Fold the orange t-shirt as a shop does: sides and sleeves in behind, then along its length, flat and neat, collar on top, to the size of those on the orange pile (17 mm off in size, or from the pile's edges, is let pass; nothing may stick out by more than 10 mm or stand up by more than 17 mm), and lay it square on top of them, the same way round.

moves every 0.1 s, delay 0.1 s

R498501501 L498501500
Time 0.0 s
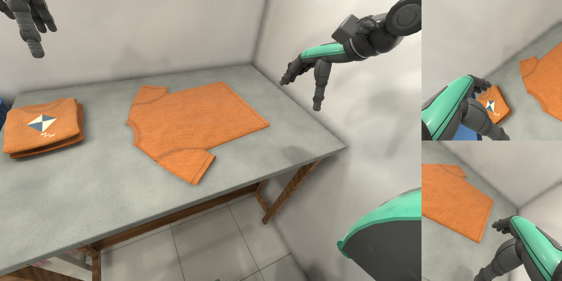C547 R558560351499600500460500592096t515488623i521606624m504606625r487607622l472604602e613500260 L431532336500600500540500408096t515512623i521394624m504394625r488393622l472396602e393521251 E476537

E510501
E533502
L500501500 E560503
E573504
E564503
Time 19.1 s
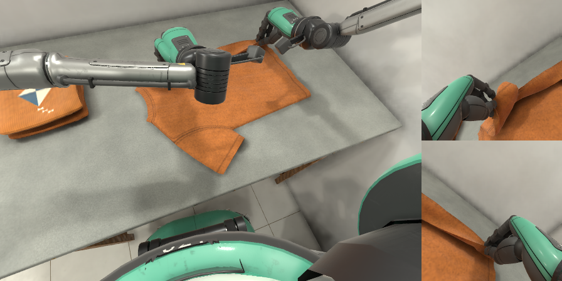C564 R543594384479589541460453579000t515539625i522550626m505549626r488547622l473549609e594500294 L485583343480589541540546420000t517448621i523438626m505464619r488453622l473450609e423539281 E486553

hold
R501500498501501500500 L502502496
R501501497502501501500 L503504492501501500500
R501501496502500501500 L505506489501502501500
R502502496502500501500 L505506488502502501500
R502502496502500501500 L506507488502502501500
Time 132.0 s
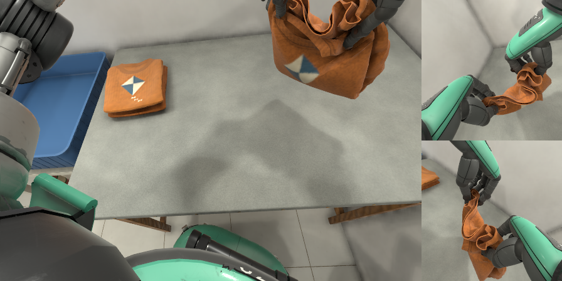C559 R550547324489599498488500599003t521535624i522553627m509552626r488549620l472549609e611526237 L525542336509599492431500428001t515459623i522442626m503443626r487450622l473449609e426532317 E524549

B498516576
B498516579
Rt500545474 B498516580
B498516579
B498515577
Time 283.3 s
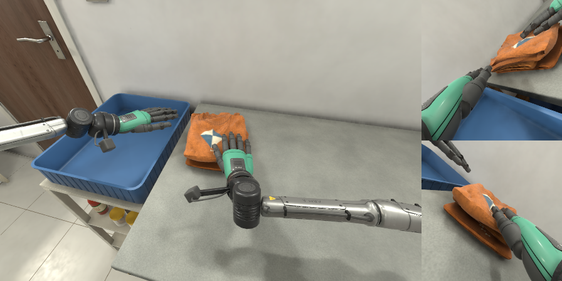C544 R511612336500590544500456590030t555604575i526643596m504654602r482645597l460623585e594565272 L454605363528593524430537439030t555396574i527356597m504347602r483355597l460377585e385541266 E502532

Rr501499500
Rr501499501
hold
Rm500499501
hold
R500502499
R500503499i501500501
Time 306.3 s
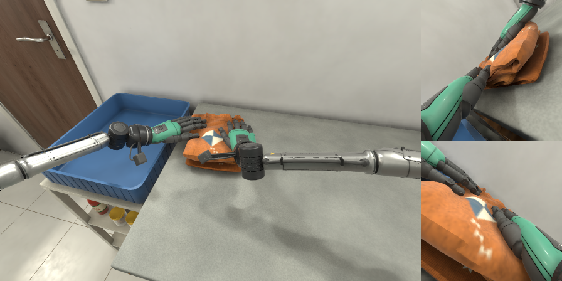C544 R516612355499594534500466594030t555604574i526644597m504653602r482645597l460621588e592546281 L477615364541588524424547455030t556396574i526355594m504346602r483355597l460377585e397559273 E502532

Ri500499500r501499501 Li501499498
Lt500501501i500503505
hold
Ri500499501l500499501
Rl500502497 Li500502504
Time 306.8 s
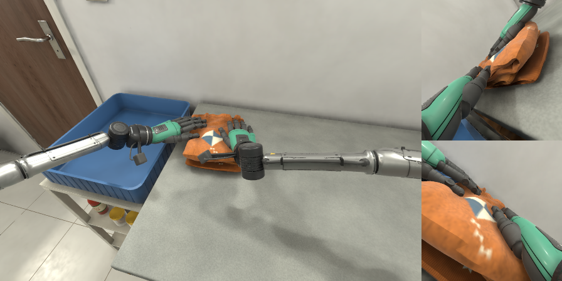C544 R516612355499594534500466594029t555604574i526643596m504653602r483645597l460620588e592546281 L477615364541588524424547455030t555396574i527356595m504346601r482355597l460377585e397559273 E502532

hold
Rt500500501 Lt500500501i500501502
Lt499500500
Lt498499500
Lt498499500
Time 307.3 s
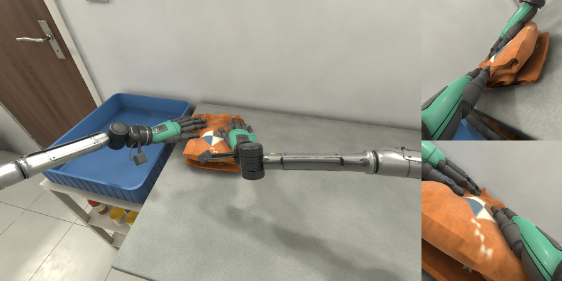C544 R516612355499594534500466594029t556604575i526643597m504653602r483645597l461621588e592546281 L477615364541588524424547455029t554396574i527357597m504346601r482355597l460377585e397559273 E502532

Rt501499500 Lt498500500
Ri501500501 Lt498500500
R500502499t500500499 L500502499
R500503499 Lt498500501
R500504499 L500503498t498499501
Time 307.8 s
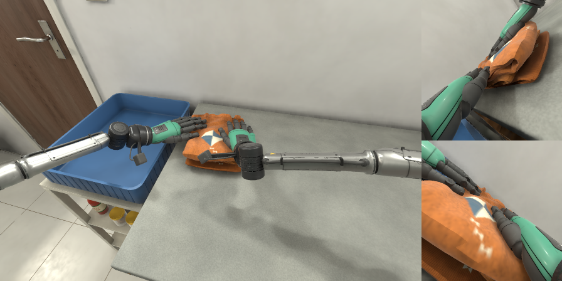C544 R516613355499594534500466594030t556604574i527644597m504653602r483645597l461621588e591547281 L477615364541588524424547455029t552395574i527357597m504346601r482355597l460377585e397559273 E502532

R500504499 L500503498
R500504499t499500500i500499501 L500503499t500501500
Lt501501500r500501501
Rt498501501r500500501 Li499500500
Rt496501501i499499501 Lt500500501
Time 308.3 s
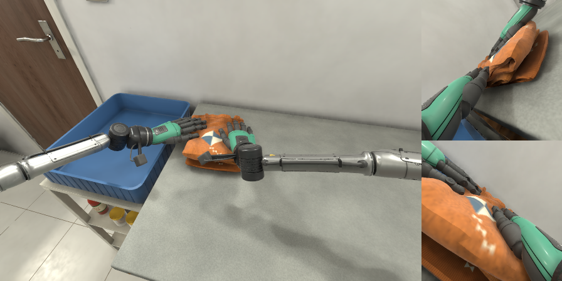C544 R516614355499594534500466594029t555604574i527643597m504653602r482645597l461621588e591547281 L477616364541588524424547455029t551395574i527356597m504346601r482355597l460377585e397560273 E502532

Lt498499501
Rt497500500r499500500 Lt499500501i500501501
Rr499500499 Lt500501500
R501502499i500500501r500501498 Lt501501500
R501503499 L500502499t502501500i501501501
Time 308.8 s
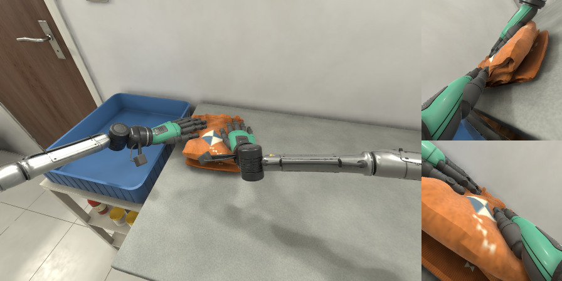C544 R516614355499594534500466594029t551605574i527644597m504653602r482645598l461621588e591547281 L477616364541588524424547455029t551395574i526356596m504346601r482355597l460377585e397560273 E502532

R500504499r500501498l500499501 L500503499t499500501r500501501
R500504499i500500499r500501498l499502497 L500504498
R500504499i500501499r500501497 L500505498t499500501
R501505499r500501496 L500505499i500501502
R500505499r500502495 L500505499t501501501
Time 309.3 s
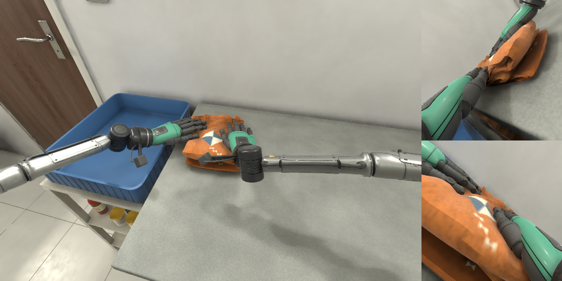C544 R516615355499594534500466594029t551605574i527644596m504654601r482646597l460621588e591548281 L477617365541588524425548455029t551395574i527356596m504346601r482355597l460377585e398561273 E502532

Ri500501498r500503493 Lm500501501
R500503499r500501497 Li500502502r500501502
Rm501499502r500501497
Ri501501498r500498505 Lt500500501
Ri501501497r500498505 Li500502502
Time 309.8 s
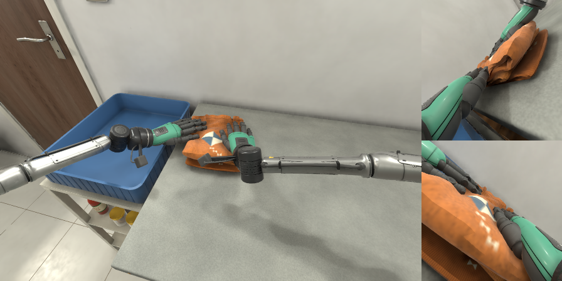C544 R516615355499594534500466594030t551605574i527644597m505655601r482648592l460621588e591548281 L477617364541588524425548455029t551395574i527356596m504347602r482355597l460377585e398561273 E502532

Ri501501497m500498502r500497506
Ri500501496
R501502499i500502495 L500502499t501501501
R501499499i500502494r501498502 L500500499
R501495499i500500498m500498502 L499496499t502501501i499502502
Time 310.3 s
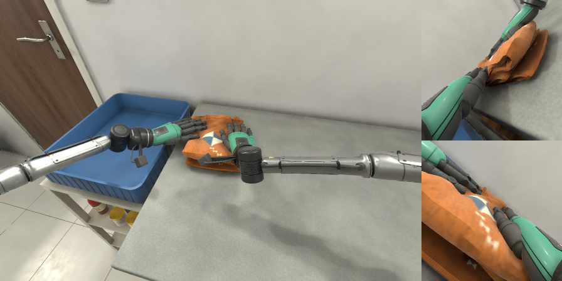C544 R516615355499594534500466594030t551605574i527646592m505654602r482645597l460621588e591548281 L477617364541588524425548455028t552395574i527357597m504347602r482355598l460377585e398561273 E502532

R500491500i500500501 L499492498r500501501
R500488500i500501501e496493503 L500489498t501501500
R500486499t502500500i500500502l500499501e497492503 L500486499i500501500
R500484498t504500500i500498504m500501499r500501500l500502497e497493503 L500484499t501501500i500499499r500499499
R500485498i500497505r500501499 L500484499t503500500
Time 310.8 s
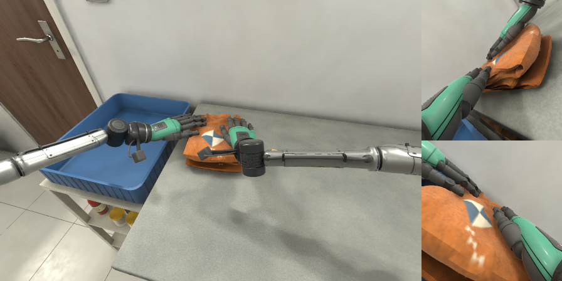C544 R516608355499594534500466594030t553605574i527646594m505652603r483644598l461619589e592544281 L477611364540588524424547455028t553396575i526358598m504347602r482356599l460377585e396556273 E502532

R501483499 L500484499
R501484499t501500500r500501498 L501484498
R500485499t501499500i500501499r500502497 L500485498
R499487499 L500486499
R500489499t499500500 L500488499
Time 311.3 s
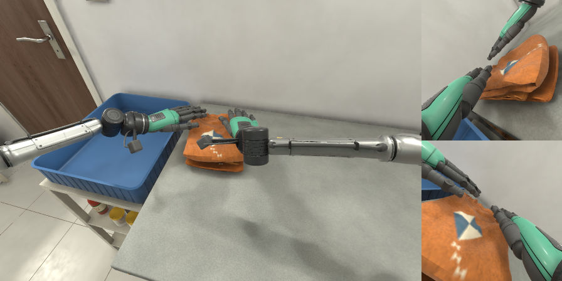C544 R516600355499594534500466594031t557603574i527645596m505653602r483643600l461621588e594541280 L477603364540588524424547455029t556396574i526357597m504347602r482355598l460377585e394552273 E502532

R500491499 L500491498
R500494498t499501500r499503497 L500493498
R500497498t499500500
Rt501500500r499503497
Rt500499500r500502497
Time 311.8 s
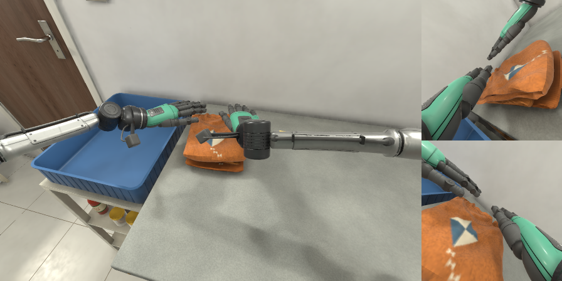C544 R516597355499594534500466594030t555604574i527645595m505653602r482645597l461621588e594539280 L477600364540588524424547455029t556396574i526357597m504347602r482355598l460377585e393550273 E502532

Rt501500500
R501500500 L500499498
R503497502498498500500r500501498 L498496498
R504494504496496500500t499500500r500501498e501492500 L496494498500499500500
R506491506495495500500t500500501r500502497 L494492498
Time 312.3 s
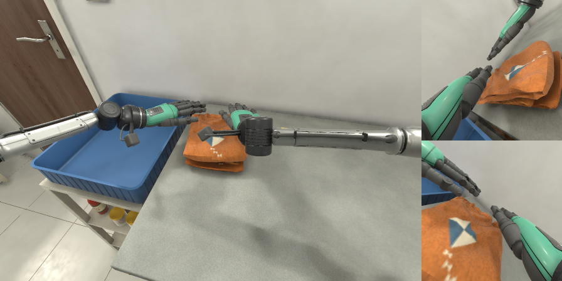C544 R517595356498595531497469595030t556604574i527645595m505653602r483643600l461621588e595537279 L476598364540588524424547454029t556396574i526357597m504347602r482355598l460377585e393550272 E502532

R507489507494494501500t499500500r500502497 L493490497500498500500
R508488508493492501500l500499501 L492488497
R509486509493492501500t498501500l499502497 L492487497500498500500
R508485510492491501500 L491486497500498500500
R509484511491491501500t498501500 L491486497500498500500
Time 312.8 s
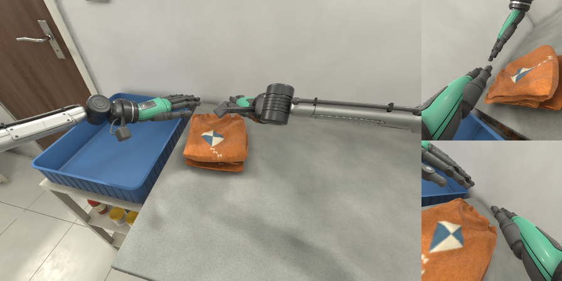C544 R521589361494598518484482597030t555604574i527645595m505653602r483642601l461620589e598532277 L472592364540588525426547452029t556396574i526357597m504347602r482355598l460377585e389546270 E502532

R510484511491491502500t501500500 L490486497500498500500
R510485510491491502500 L490485497500498500500
R509484510491491501500 L490485497e501493502
R509485510492491501500 L491486497500498500500
R508486510492491501500t498501500 L491487497
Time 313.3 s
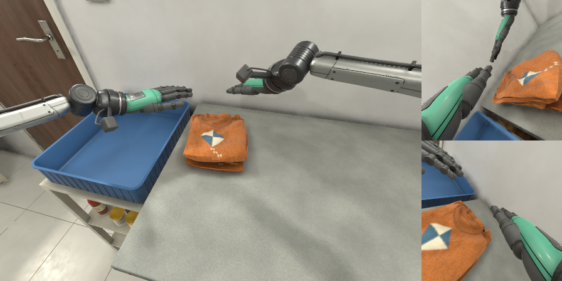C544 R526580368490600500468497595030t557604574i527645595m505653602r483642601l460621588e597528278 L467584363539588527428547449029t556396574i526357597m504347602r482355598l460377585e386541266 E502532

R507488508492492501500 L492488497500498500500
R506489507493493501500 L492488498
R506491505494493501500t501500500l500502497 L493491497500499501500
R505492504496495501500 L495493497500499501500
R504494502497497500500 L497494497
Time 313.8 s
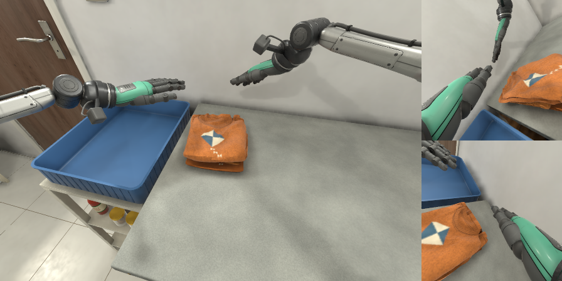C544 R529574372489598486456508589030t556604574i527645595m505653602r483642601l461621588e591528282 L463579362537588528429547447029t556396574i526357597m504347602r482355598l460377585e384539264 E502532

R502497500498498500500t499500500 L498497498
hold
Rt499500500
hold
Rt502499501i500499501l500500499 L501500498
Rt514489506i498493508m500496504r500502498
